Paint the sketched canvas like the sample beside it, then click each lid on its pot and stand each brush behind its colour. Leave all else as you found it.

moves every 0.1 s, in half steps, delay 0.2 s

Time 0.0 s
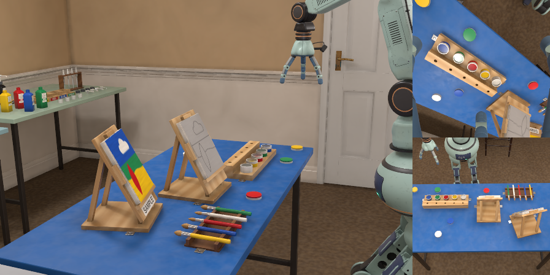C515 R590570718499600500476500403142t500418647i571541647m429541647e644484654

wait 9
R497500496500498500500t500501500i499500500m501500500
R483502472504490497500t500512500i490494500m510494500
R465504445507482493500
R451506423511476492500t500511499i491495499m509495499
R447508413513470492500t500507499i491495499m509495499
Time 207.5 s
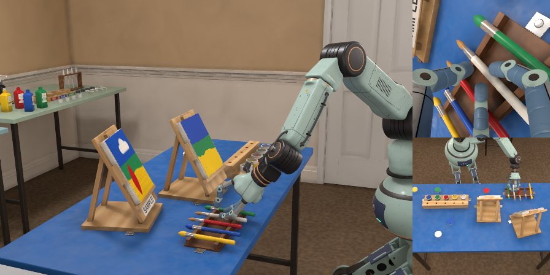C515 R509646578435571526566570474023t500480646i517510647m483510646e596543603

hold
hold
Rt500505500i496497500m504498500
hold
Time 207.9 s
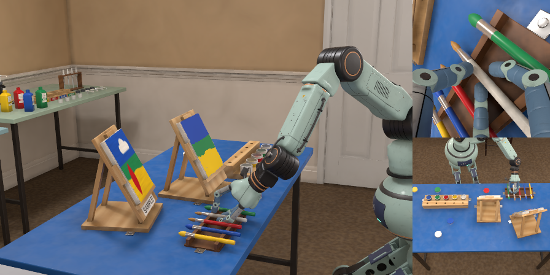C515 R508649578435571526566570474023t500480646i517510647m484509646e595544602

Ri495497500
Rt500501499i498499499m501500499
Rt500502499i497498498m503499499
hold
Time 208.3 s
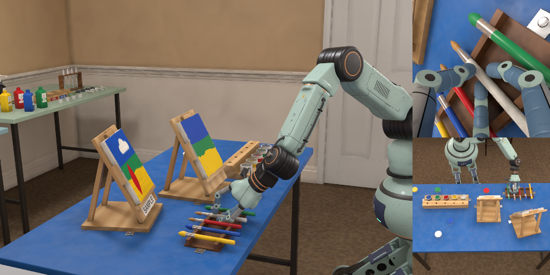C515 R508649578435571526566570474015t500484647i513507647m487507646e595544602

R500498500t500503499i496498498m504498498
R500486500i497499499m503498499
R500474500
R500466500i497499499
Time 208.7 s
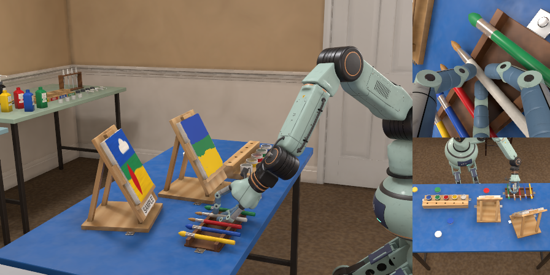C515 R508649578435571526566570474012t500485646i512506646m488507646e596543603

R500466500
R500468500
R500472500
R500482500
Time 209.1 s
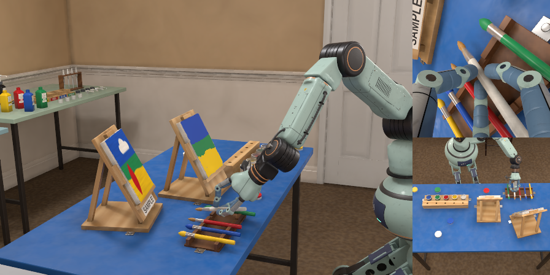C515 R508642578435571526566570474011t500487645i512506646m488507646e598539604

hold
hold
Rm504499498
hold
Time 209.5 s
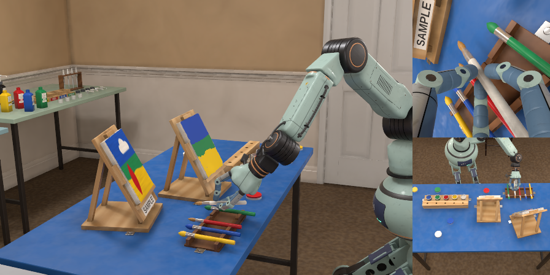C515 R508639578435571526566570474011t500487645i512506646m488506646e599538605

hold
hold
R504482512504510496500t500503499i494497497m505498497
R509466526506518490500i493497497m506498497
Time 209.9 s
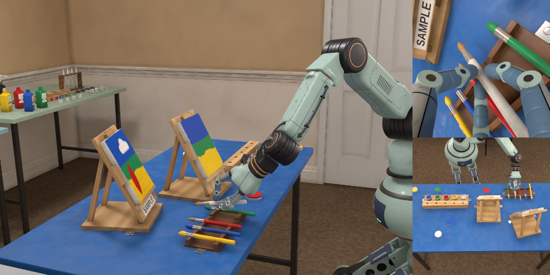C515 R508639578435571526566570474011t500487645i512506646m488506646e599538605

R510454544503524484500t500504499i492497496m507497497
R510450558501528480500t500503499
R510450568499530478500
R509452574497530476500t500503498i491497496m508497496
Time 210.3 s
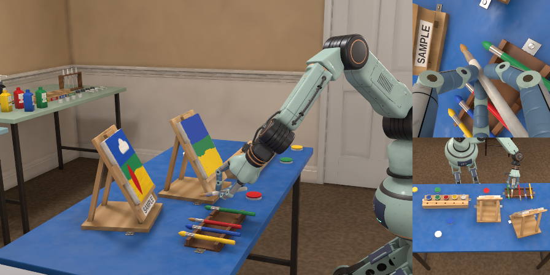C515 R510631585445575536568565466009t500488645i512506646m489506645e600536607

R509454576493528476500t500504498i490496495m509496495
R511458578491526474500m510496495
R511462578489524474500t500503499i491497496m508497496
R511466578485524476500t500502499i493498496m507498497
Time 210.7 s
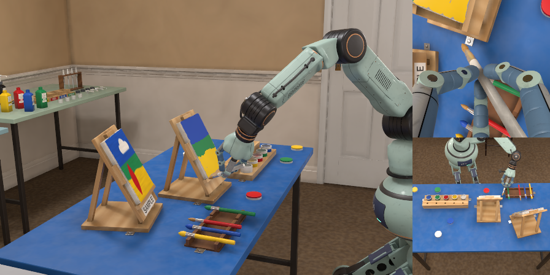C515 R513621601468585542569551449009t500488645i511505646m489506645e601532614

R511468580483524477500t500503499i491497496m508498497
R513470580481522477500t500502499i493498497m507499497
R513474580479520477500
R515478578477518479500m507498497
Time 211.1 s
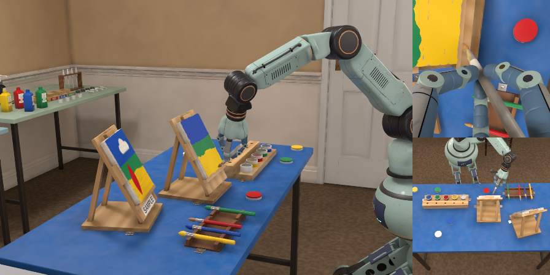C515 R516614618491593535567532433009t500488645i511506646m489506646e600530623

R517484577477518479500
R517488579475518479500i492498496
R519492579473516481500
R521494579471514483500
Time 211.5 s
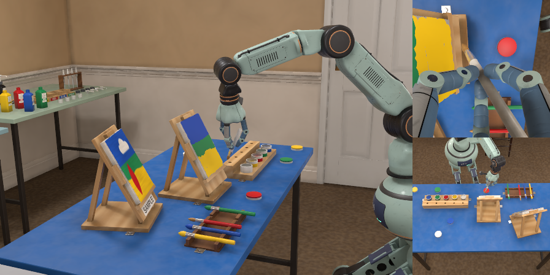C515 R520610634510598518560509420009t500488645i511506646m489506646e598530634

R523500579471514485500t500501499
R523504581470516487500
R525508581470516487500i492499497
R525512579470514489500
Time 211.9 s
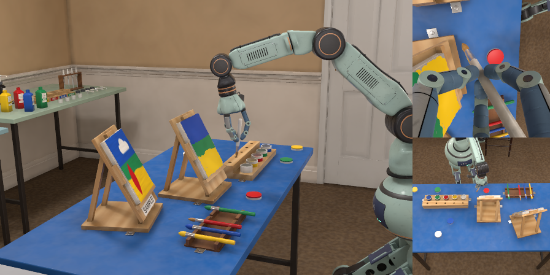C515 R525609651522597495550484415009t500488645i511506646m489506646e596532645

R527516577468514491500
R527520579468514493500
R525526581468514495500i492498496
R525528579468516497500
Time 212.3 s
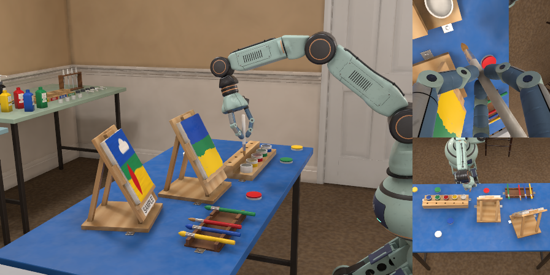C515 R531612667527591469539460417009t500488645i511506646m488506646e594536659

R520526569472514501500t500501500
R516522551480510503500
R509512528490506500500
R502504510m508499496
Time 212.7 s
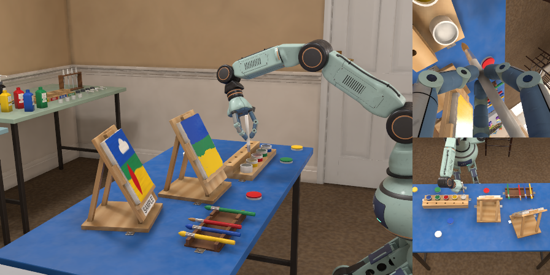C515 R535617683524581447531442424009t500488645i511506646m488506646e594543673

hold
hold
R490520496504500504500i493499497m507499497
R482538495508500506500t500499500i495499498m505500498
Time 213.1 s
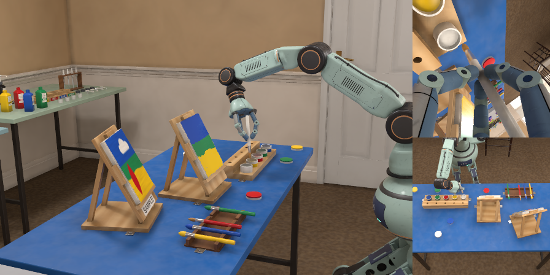C515 R536618685523580444529440425009t500488645i511506646m489506645e594546677

R486538494i495500498
R494526498504500502500t500498501i496500498m504500499
R500520500504500502500
R502514498508500504500t500501500i497499499m502499499
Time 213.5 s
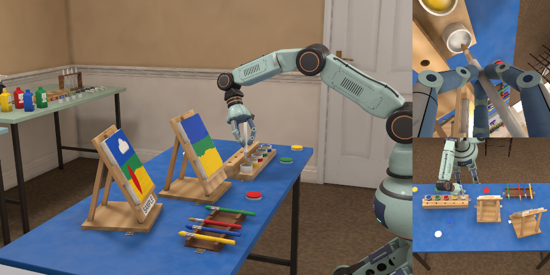C515 R533625684521582447531443423010t500487645i511506646m488507645e592547676

R502510496516500507500
R502504496526500511500
R502502494532500513500
R502504494536500513500
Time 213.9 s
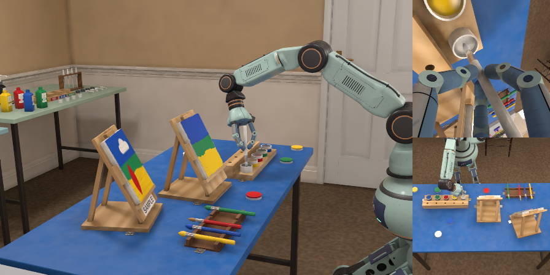C515 R533628684516589458533455417010t500487645i511506646m488507646e595541672

R502506494536498513500m503499499
R502504494535498515500
R502502494528500513500
R502504496522500509500
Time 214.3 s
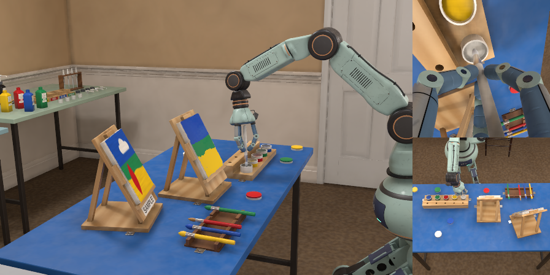C515 R533629684508597479537478410010t500487645i511506646m488507645e599533665

R500508500512500504500m502499499
R500508500504500500500
R500508500i498498499
hold
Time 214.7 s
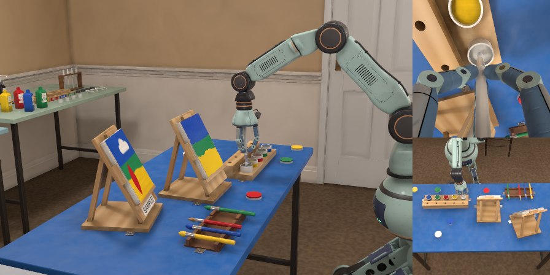C515 R534630683503600492537492408009t500487646i510506646m489507645e603527660

R500504500500500500500
hold
Rt500502498i496497497m504497498
Rt500509495i487492492m512492493
Rt500517490i478487484m521487485
R500504500t500519489i476485481m524486482
R500500500
R500476500m523486482
R498450498502498500500t500516491i479487484m520487485
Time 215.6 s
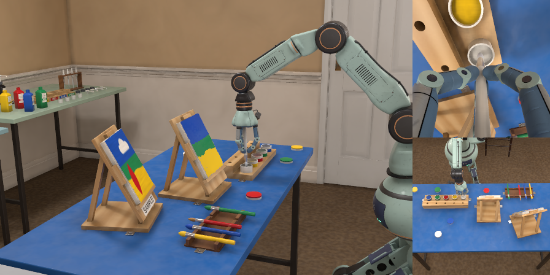C515 R534630683503600493537492407006t500489644i509505645m490506645e603527659

R497440480510492504500t500512494i484490489m515490490
R495442462520486505500
R492446448526482509500
R488450446526480513500t500513493
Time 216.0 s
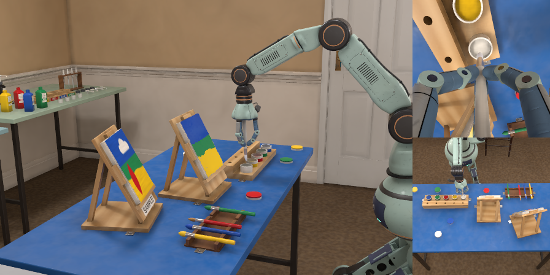C515 R533622682502600496540495408006t500488645i509505645m490506645e606524657

R484452445527480515500
R482454447525480515500
R480456447525478517500
R480456449523478519500
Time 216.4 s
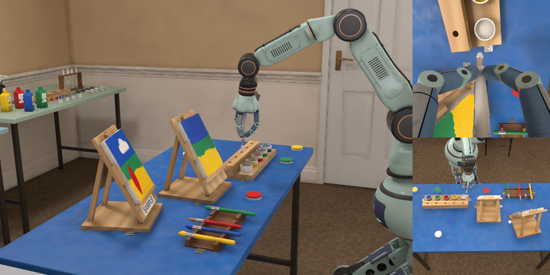C515 R530609670491598518553520417006t500488645i509505645m490506645e617515646

R480458449521476521500
R480462449521476521500
R480464449519476521500
R480466449517476523500
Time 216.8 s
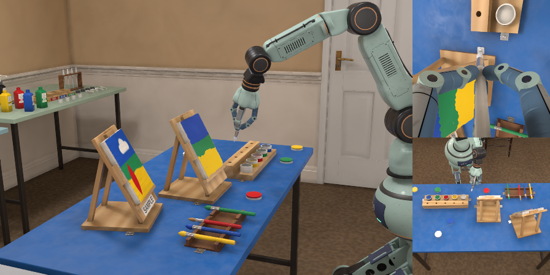C515 R526601660475592529560539430006t500488645i509505645m490505645e622512642

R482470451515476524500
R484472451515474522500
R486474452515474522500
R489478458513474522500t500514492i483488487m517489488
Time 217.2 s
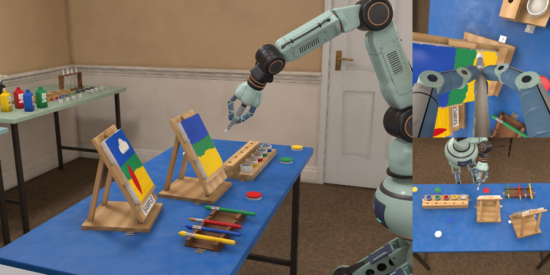C515 R521592648452580535563559450006t500488645i509505645m490505645e630509639

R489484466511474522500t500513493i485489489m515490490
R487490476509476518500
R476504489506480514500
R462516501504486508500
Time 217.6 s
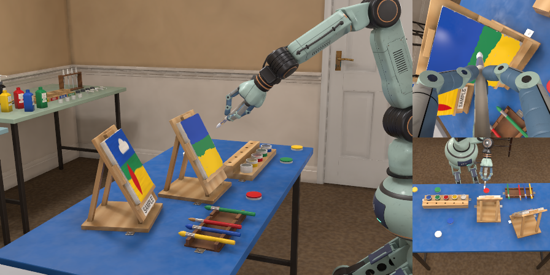C515 R518588640436569532561572467006t500488645i509505645m490506645e634507639

R454524514502492504500
R455524518
R467518515t500514492i484488488m516489489
R476512511t500513493i485489489m515489490
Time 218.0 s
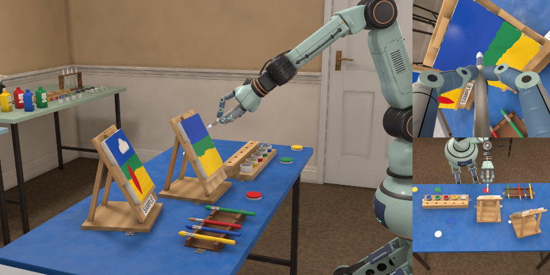C515 R510590640428564527559577476006t500488645i509505645m490506645e630509639

R490506504
hold
Rt500515491i482487487m517488487
Rt500513493i485489489m515489490
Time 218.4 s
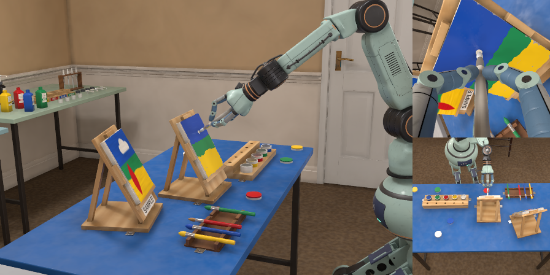C515 R505593642428564527559577476006t500488645i509505644m490505645e625511639

R498500504
R503498516
R509498530t500514492i484488488m516489488
R513502536t500517490i482487486m519487486
R515506535t500519488i479485483m521486483
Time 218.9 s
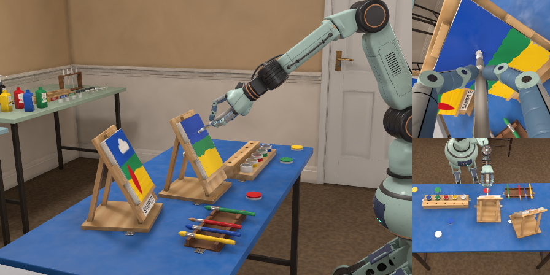C515 R505593643428563527559577476006t500488645i509505644m490505645e625511639

R511500530t500513493i485489490m514489490
R503492524
R492482512i486489489
R486478500
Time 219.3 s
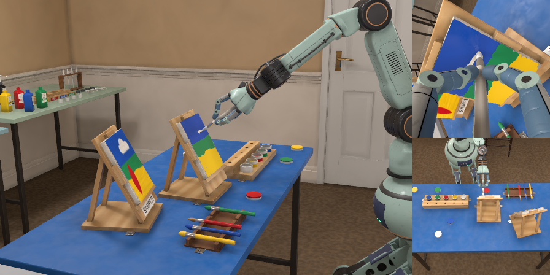C515 R508593650427563527559577476006t500488645i509505644m490505645e628510641

R482482487t500514492
R481486475
R479482475
R479478481i486489490
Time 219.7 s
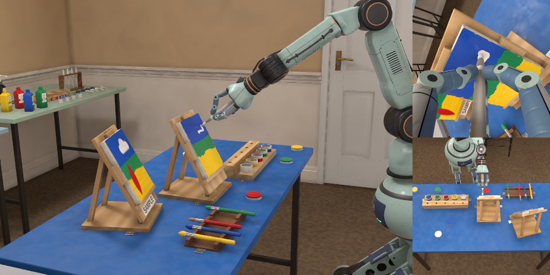C515 R506589651428564527559577476006t500488645i509504644m490505645e628510641

R483486479t500515491i484488488m515489489
R487498470t500514492i486489490m514490491
R493512468
R499522470
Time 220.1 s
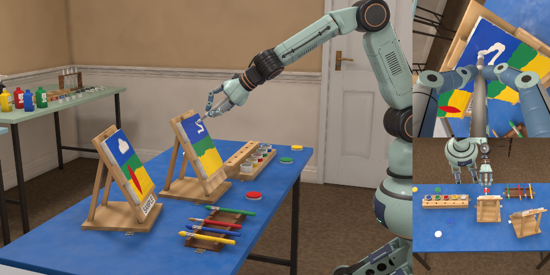C515 R502586646428564527559577476006t500488645i509504644m490505645e626510639

R499520470
R497516470
R501518478
R508522490
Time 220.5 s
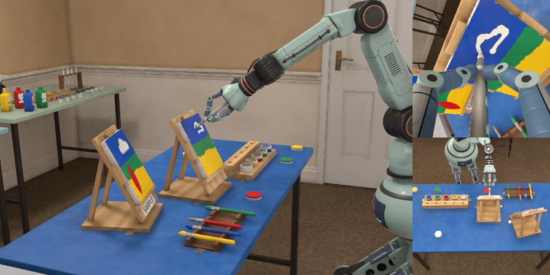C515 R501589639428563527559577476006t500487645i509504644m490505645e623512638

R514520510
R515514524
R511500532
R505488534t500516491i485488489m515489489
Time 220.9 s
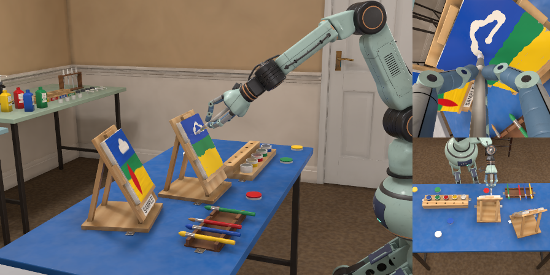C515 R503593637428563527559577476006t500487645i509504644m490505645e623512637

R505486536t500515492i486489490m513489491
R507490536
R511498534
R513506532
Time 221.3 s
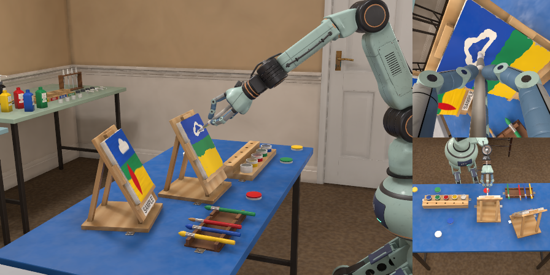C515 R505592644427563527559577476006t500488645i509504644m490505645e625511639

R509504520
R498496508
R488484494
R481478483t500516490i485488489m515489489
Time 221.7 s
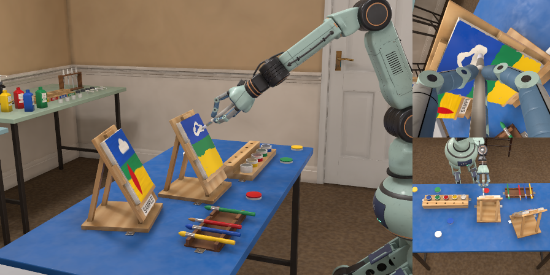C515 R507592650427563527559577476006t500487645i509504644m490504645e628510640

R479482475t500515491i487489490m513490490
R481488469
R487500466
R493514466
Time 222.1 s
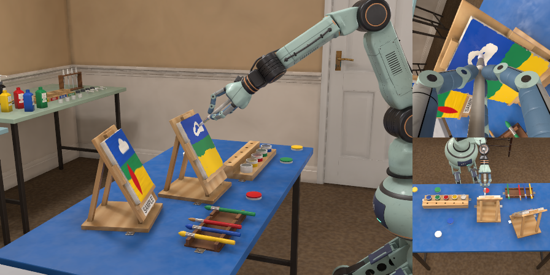C515 R503588646428564527559577476006t500487645i509504644m490504645e626511639

R499520468
R501520474
R504514490
R506506508
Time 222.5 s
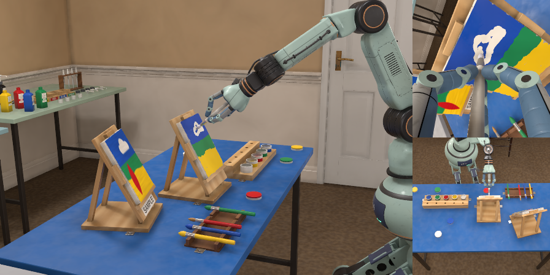C515 R502590640428563527559577476006t500487645i509504644m490504644e623512638

R505496522
R503486532
R505486534
R507492532
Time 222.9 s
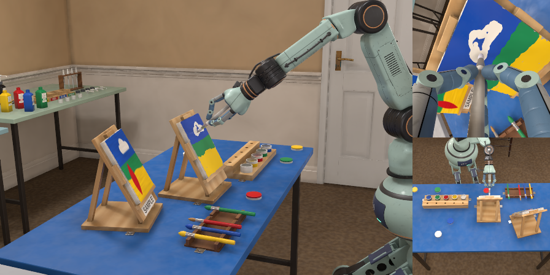C515 R503591640428563527559577476006t500487645i509504644m490504644e624511638

R509500524m512489491
R506504514
R504504508
hold
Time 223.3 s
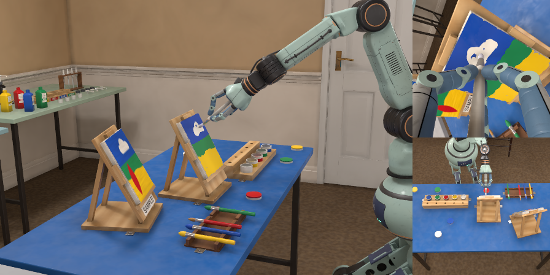C515 R504590647427563527559577476006t500487645i509504644m490504644e626510640

hold
hold
R516486493
R534476487
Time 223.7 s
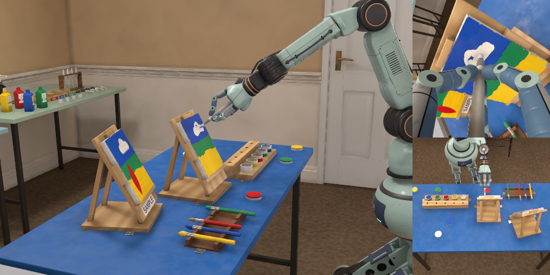C515 R505590648428563527559577476006t500487645i509504644m490504645e627510640

R537484473500500498500
R529508459500500496500
R514536439500498494500
R503558424500498492500
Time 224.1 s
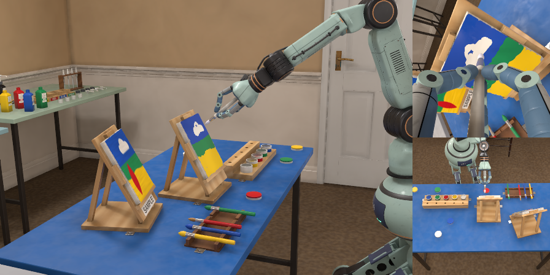C515 R511587644428564527559577476006t500487645i509504644m490504645e632508640

R499566416502498492500
R499566414502498494500
R501564414502498496500t500516491i488489491m512490492
R501562416504498498500
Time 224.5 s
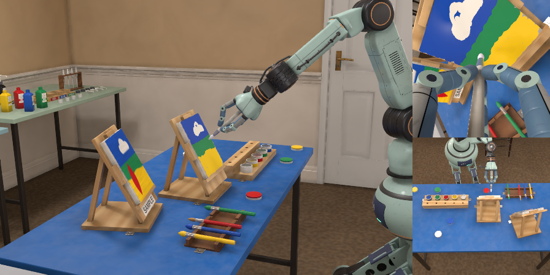C515 R512597629431567527563574477006t500487645i509504644m490504644e626510636

R499562414504500502500
R499562414502500504500
R499564412502500506500
R497562414502500508500
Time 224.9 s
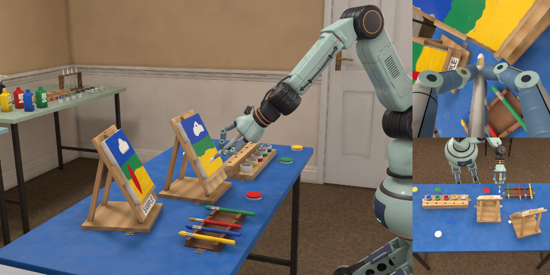C515 R512611611432567528564574480007t500487645i509504644m490504645e616517627

R495564414502502512500
R493564416500502514500
R491564422501502516500
R490558436498500514500t500518490i486489490m514489491
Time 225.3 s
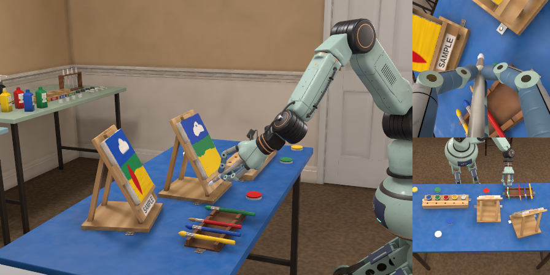C515 R511626590427561531558579480007t500487645i509504644m490504645e604530610

R489550458498500510500
R489540482498500506500t500517490i488489491m512490491
R492538498
R492534502
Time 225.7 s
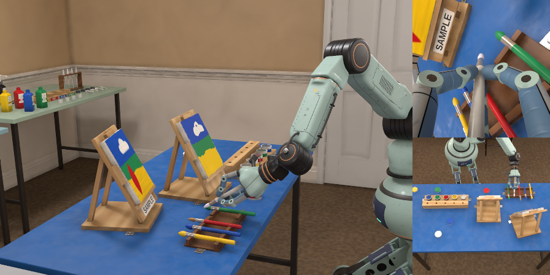C515 R509637578423555531552583480006t500487645i509504644m490504645e600540601

R496522502
R498506502
hold
hold
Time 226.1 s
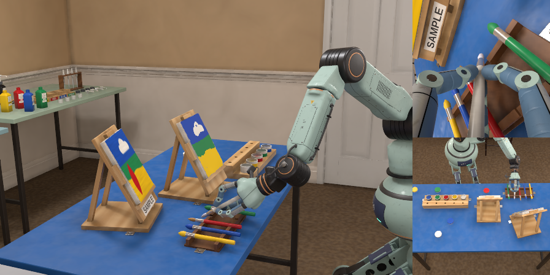C515 R507644578422555531551584479006t500487645i509504644m490504645e597544599

R506474500502500500500
R514452508502502498500
R521452539506504490500
R527466573509506482500
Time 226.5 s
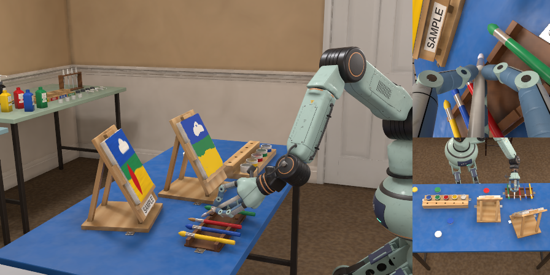C515 R508642578422555531551584480006t500487645i509504644m490504645e597543600

R529474593511508476500
R531476597509510476500t500519488i485488489m514488490
R533476599507510476500t500521487i482487487m517487488
R534474603505510474500t500523485i480485484m520485485
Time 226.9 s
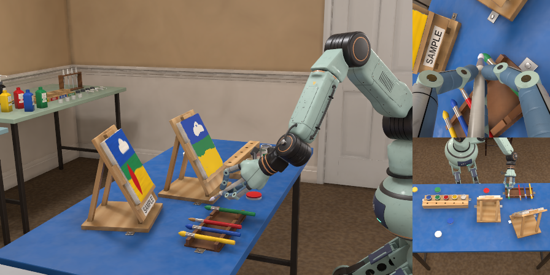C515 R514634592430561537559578482006t500487645i509504644m490504645e602533608

R534474603503510474500
R533472601501510476500
R533472599497510476500
R531470601495510476500
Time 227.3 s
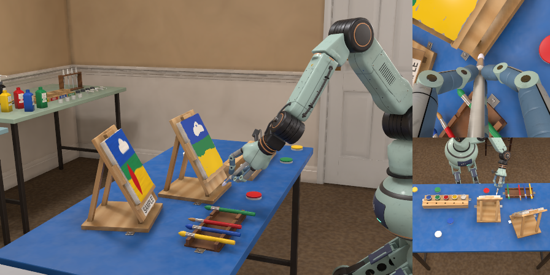C515 R522628616447572544573566480006t500488645i509504644m490504645e610522623

R530472603493508478500
R530472605491508480500
R528476603487508482500t500521487i483487487m516487488
R524480603485506484500t500518489i487489490m513489491
